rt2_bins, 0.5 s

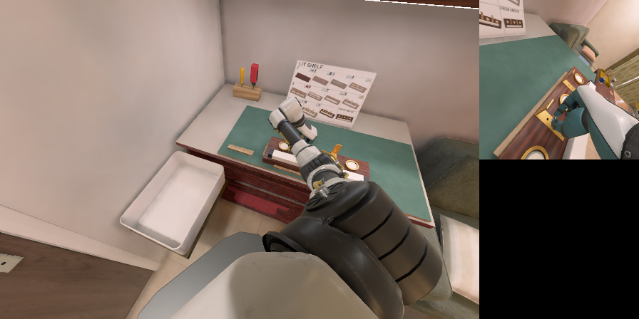R 319 -652 95, 0 0 -100, -76 -65 0, 0, tips 14 35 124, 16 56 126, 6 44 72, -10 40 64, -22 39 58. Base. Head -38 52. Camera 53 -53 711, 48 -38 -79, -61 -79 0

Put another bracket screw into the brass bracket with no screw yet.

0 128 127 124 128 128 127 255 128 128 128 128 128 128 128 128 128 128 128 128 128 128 128 128 128 128 128 128
